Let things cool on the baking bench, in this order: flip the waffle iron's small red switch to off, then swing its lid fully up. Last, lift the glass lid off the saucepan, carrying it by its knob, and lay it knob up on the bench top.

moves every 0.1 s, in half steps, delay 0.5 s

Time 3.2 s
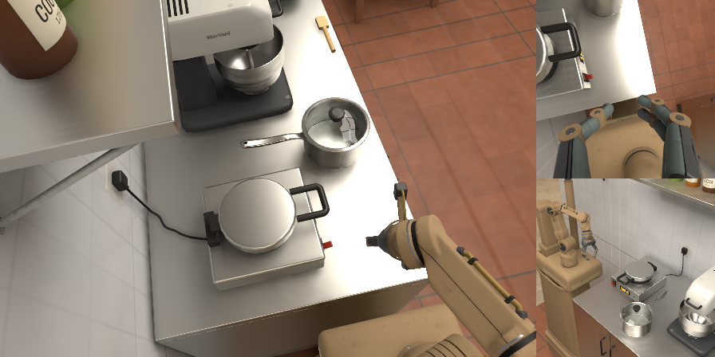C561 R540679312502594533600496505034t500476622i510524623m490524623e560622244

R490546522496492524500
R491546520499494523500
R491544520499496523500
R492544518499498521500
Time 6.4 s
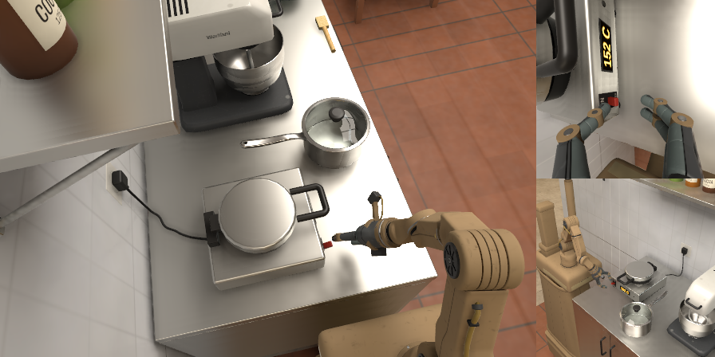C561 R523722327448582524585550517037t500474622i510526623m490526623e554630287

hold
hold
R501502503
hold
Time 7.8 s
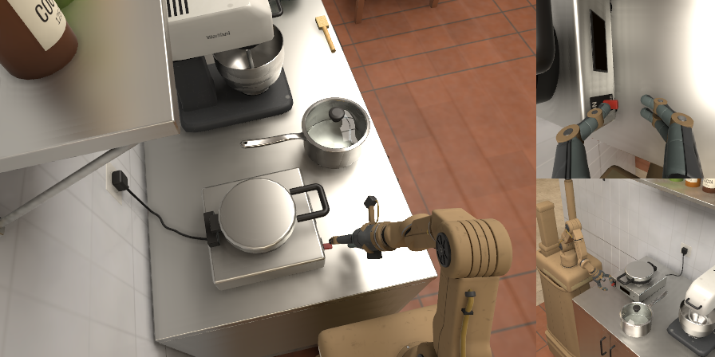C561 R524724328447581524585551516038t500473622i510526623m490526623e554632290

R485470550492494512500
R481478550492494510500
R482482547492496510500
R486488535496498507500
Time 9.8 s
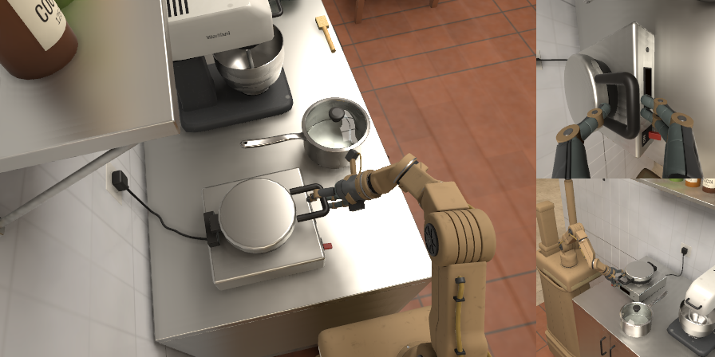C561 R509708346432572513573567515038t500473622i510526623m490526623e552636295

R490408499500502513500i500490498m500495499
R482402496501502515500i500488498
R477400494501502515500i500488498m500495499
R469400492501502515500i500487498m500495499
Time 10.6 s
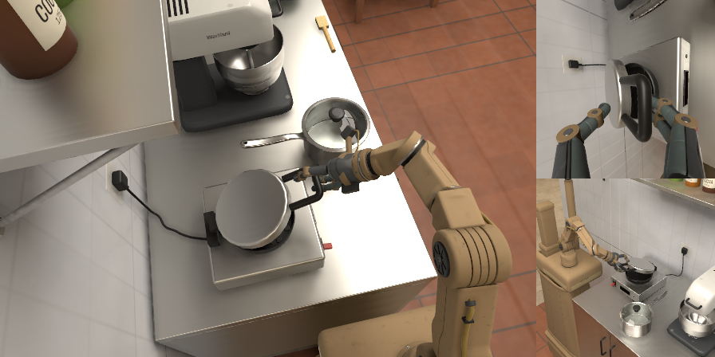C561 R503680345423562515564576513041t500474622i510531624m490527623e552629287

R434424484500502517500m500495499
R426434483500504517500i500488497
R415444482501504515500i500491498m500494499
R412452480499502516500i500493498
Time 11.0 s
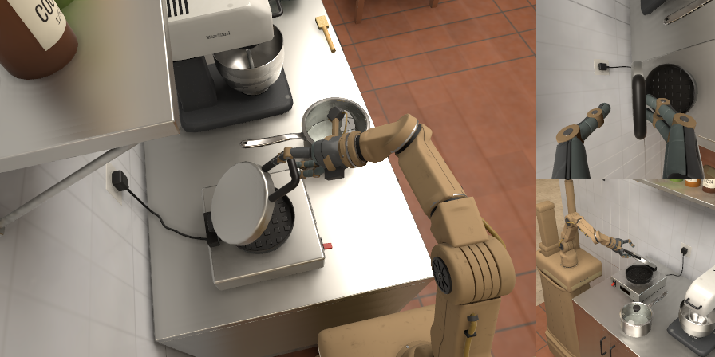C561 R491658343417553517555583511039t500474622i510528623m490527623e550626281

R409460482499502516500m500494499
R409472482499504516500i500499500
R413480483499504515500i500507502m500492499
R425488485500504513500i500509502m500491499
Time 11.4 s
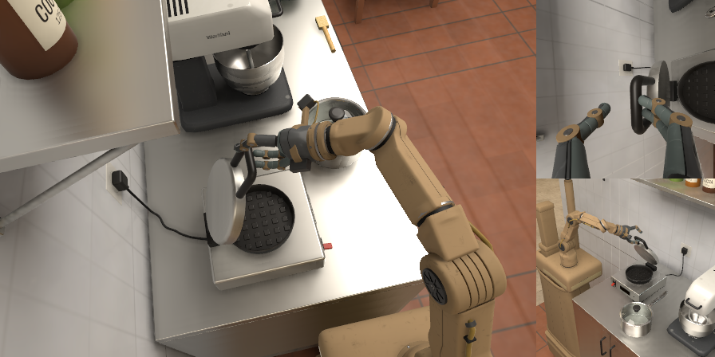C561 R477644340413545519547588510037t500474622i510522622m490527623e547626280

R437494487500502513500i500508502m500490499
R453496490499502510500
R464498494497502508500m500488498
R472498495m500486497
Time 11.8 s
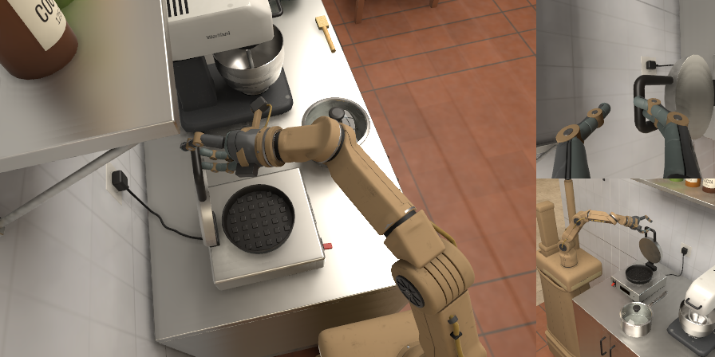C561 R454636335409534521537593508035t500474622i510518621m490529623e537630281

R479500495501500504500m500486497
R482504498m500496499
R485504499m500503501
R489504501499500502500m500506502
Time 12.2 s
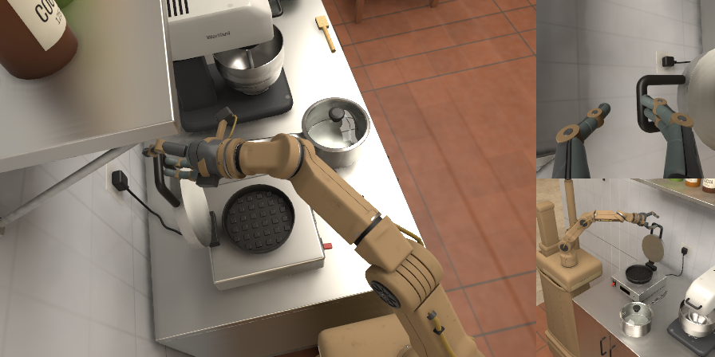C561 R442636332407529523531595506040t500474622i510525623m490530624e530633282

R491502501m500508502
Ri500502500m500510502
Rm500511502
Ri500502500m500513503
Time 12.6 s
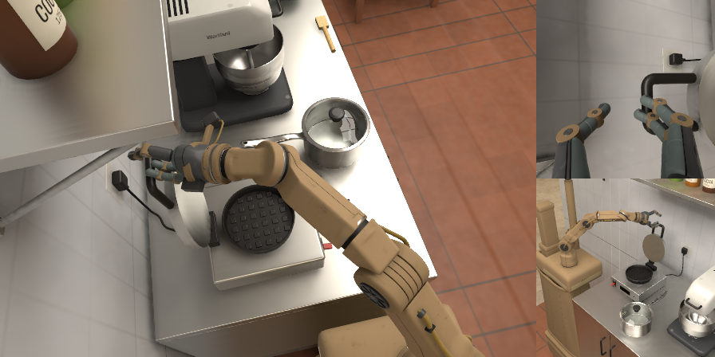C561 R438636331406527523529595507033t500474622i510524623m490517621e528635283

Ri500501500m500514503
R499506504t500498500i500502500m500517503
R507506504t500492500i500507500m500525501
R521504507t500487500i500513500m500535500
R543506517501502496500t500488500i500512500m500539498
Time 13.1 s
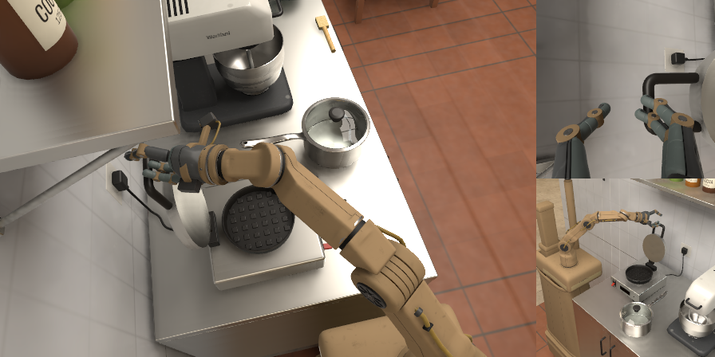C561 R437635331406526523528596507034t500474622i510526623m490519622e527636283

R560510527503504492500m500538497
R569520540506506487500m500508499
R572534550511510480500m500489501
R570546556515512474500m500484502
R567552559517512470500m500488501
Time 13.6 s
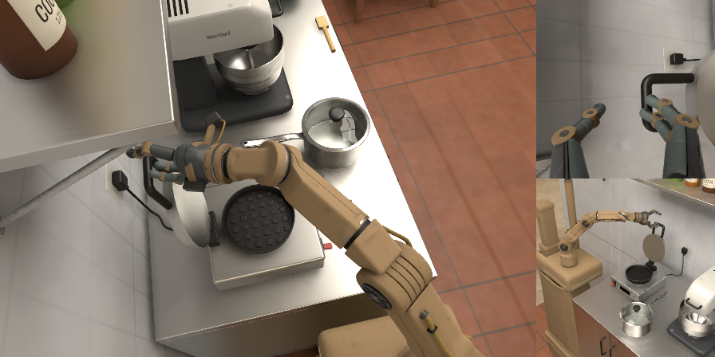C561 R441636332407527523529595507061t500463622i510536623m490542624e531633282

R566554561515512469500
R568556561515514469500
R570556560515514469500
R572554556515512469500
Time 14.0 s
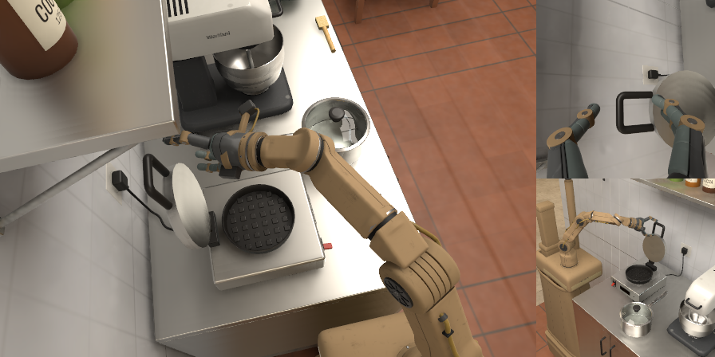C561 R456643343413537532542590512068t500460622i510539623m490546623e537630282

R574554557515510467500
R574554557514510467500
R574554555514510467500
R575554553513510468500
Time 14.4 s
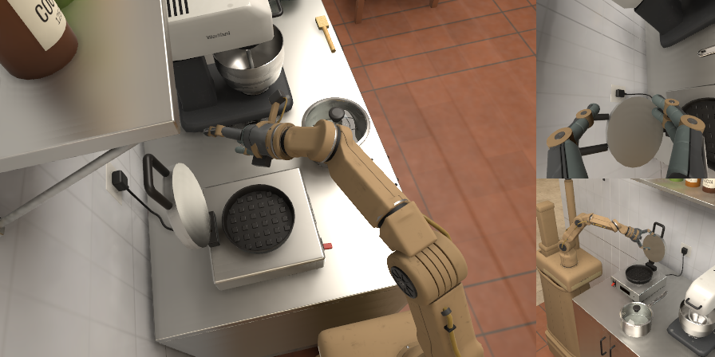C561 R469654354424549543560578517066t500460622i510539623m490540623e539631284

R577554554513508468500
R577552552513508468500
R578552550513508468500
R578552550513506468500
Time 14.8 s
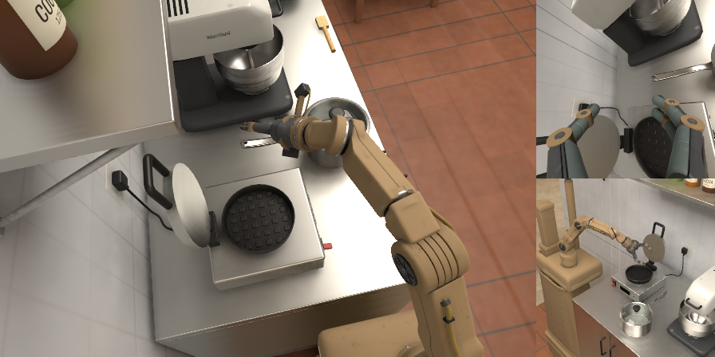C561 R486667368443561555580557519066t500460622i510539623m490540623e541633288

R581552549513506468500
R581552547513504468500
R578548544510504470500
R573544540510504472500
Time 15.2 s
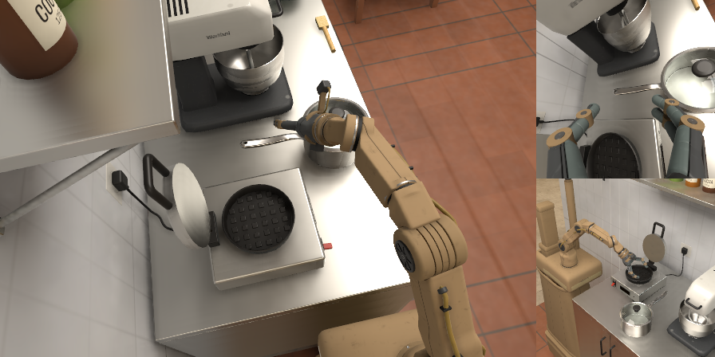C561 R501677378458566563590538520066t500460622i510539623m490540623e542635292

R555534530509502480500
R538522517506500487500
R522510510503500492500
hold
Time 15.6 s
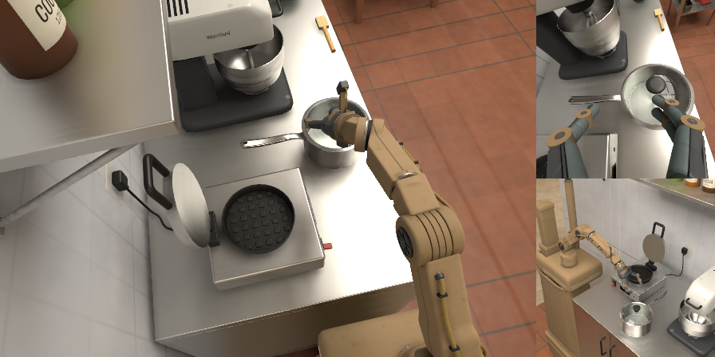C561 R520690390478568570597512519066t500460622i510539623m490540623e545641299

hold
hold
hold
hold
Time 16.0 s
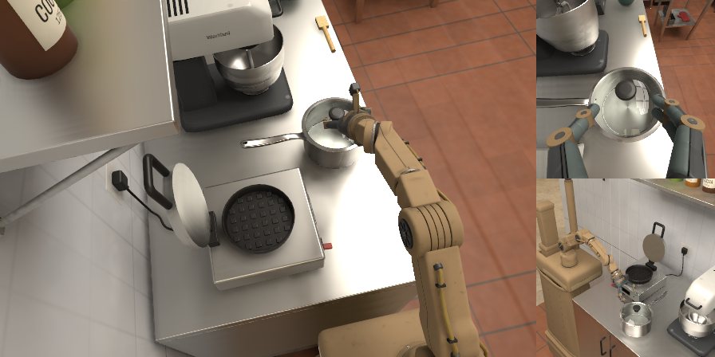C561 R528695394485566573598501519066t500460622i510539623m490540623e547644302

R504500499
hold
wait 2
R500506506t500502500i500495500m500495500
R498512512
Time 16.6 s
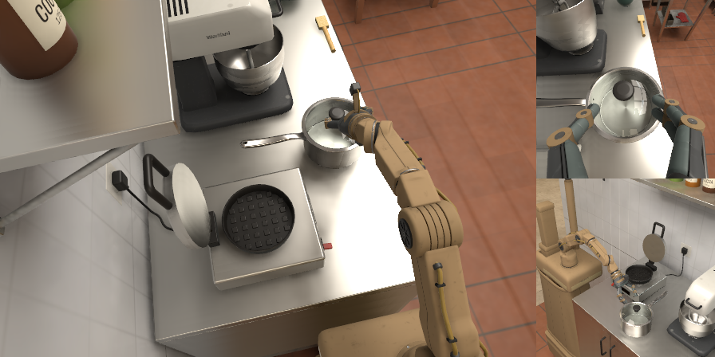C561 R529695395486566573598500519066t500460622i510539623m490540623e547644302

R495520521i500495500m500495500
R493528527t500503500i500495500m500495500
R494528530t500503500i500495500m500495500
R495526528500500500500t500503500i500495500m500495500
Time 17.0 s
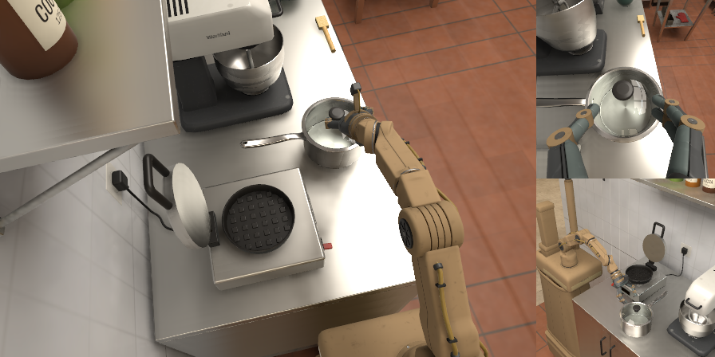C561 R529696395486566573598500519065t500460622i510539623m490539623e547645303

R496520524t500505500i500495500m500495500
R498516518500500500500t500505500i500495500m500495500
R501512511t500505500i500495500m500495500
R502506507t500505500i500495500m500495500
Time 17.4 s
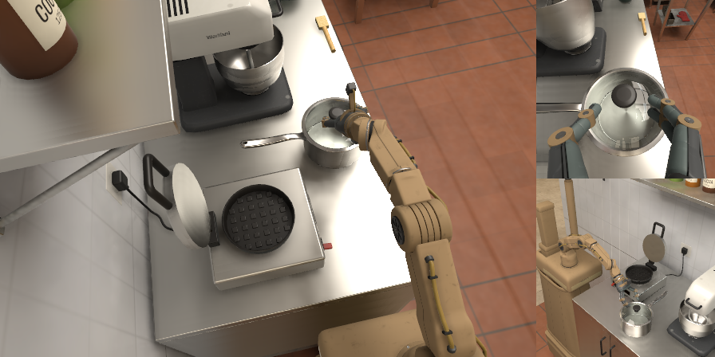C561 R527701400486567573598500519056t500463622i510533623m490533623e545653308

Rt500505500i500495500m500495500
Rt500505500i500495500m500495500
R502500501t500505500i500495500m500495500
Rt500499500i500495500m500495500
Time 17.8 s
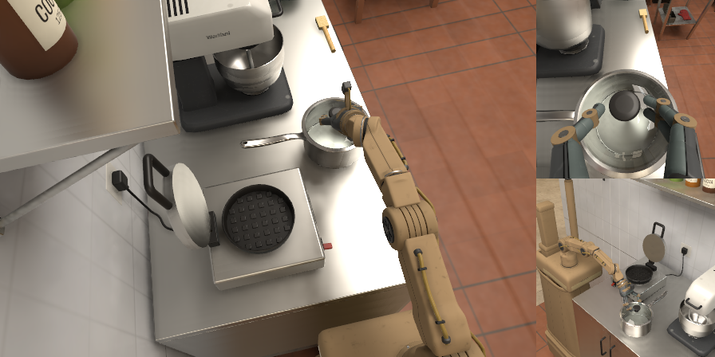C561 R526705404486567573598500519045t500468622i510527623m490528623e544663311

Rt500499500i500500501m500495500
Rt500505499i500497499m500498499
Rt500515497i500492498m500493498
Rt500518495i500489496m500491497
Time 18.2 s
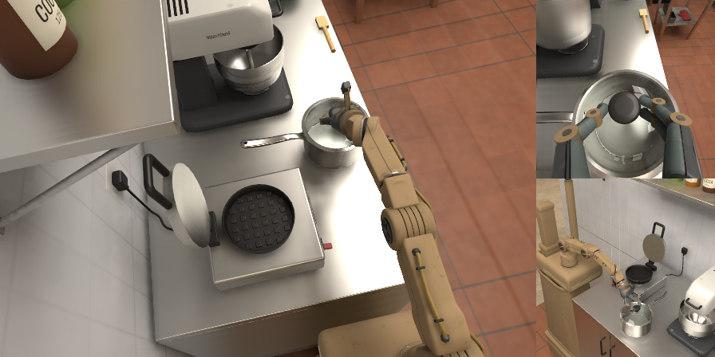C561 R526706405486567573598500519036t500472622i510523623m490523623e544664311

Rm500490497
Ri500488497m500489497
Rt500515496i500487497
hold
R502498501
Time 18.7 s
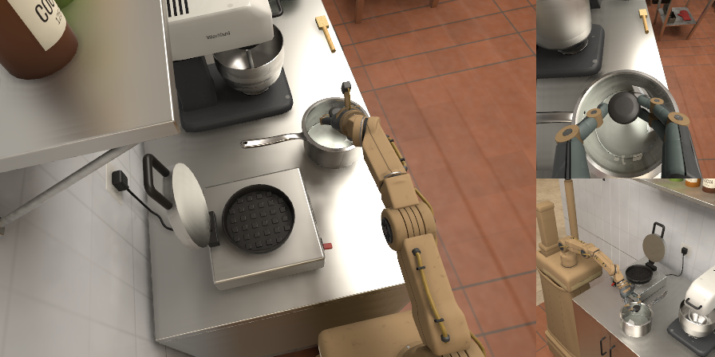C561 R526706405486567573598500519033t500474622i510521623m490520623e544664311

R502490501
R503480499
R504472495500496500500
R503466491500492500500t500516496i500487496m500489497
R507466486500488500500t500518494i500485495m500487496
R509472480500484500500t500520493i500483494m500486495
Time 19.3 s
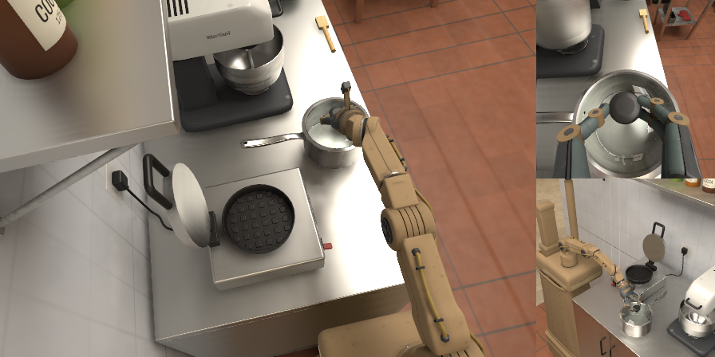C561 R526705405486567573598500519032t500474622i510521623m490520623e544664311

R510478478500482500500t500521493m500485495
R509484474500480500500
R510488470499482502500
R511492468499484502500
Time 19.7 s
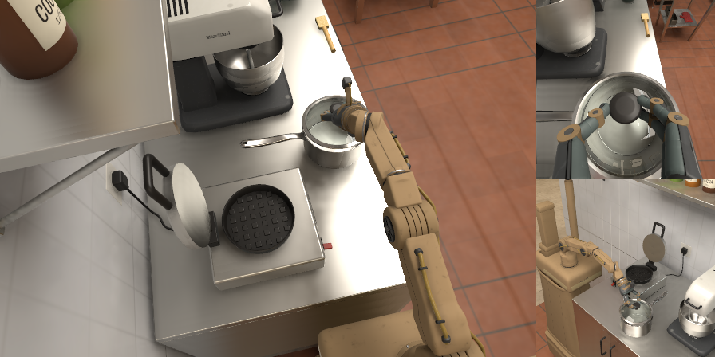C561 R526700404484567573598500522031t500475622i510521623m490520623e545661310

R511496468500484500500
R510498465500482500500
R512498464500482500500
R513498462498482499500
